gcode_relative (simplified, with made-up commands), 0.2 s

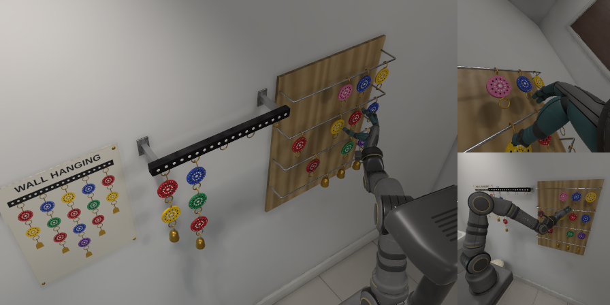R 520 -306 1229, 100 1 0, 1 -86 50, 72, tips 12 -3 104, 18 81 106, 3 81 105. Base. Camera -203 653 2167, 60 -40 -69, -55 -84 1

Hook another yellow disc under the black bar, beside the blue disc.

G91 G1 X1.3 Y-42.9 Z21.0 A-3.2 B0.0 C0.0 S71.3
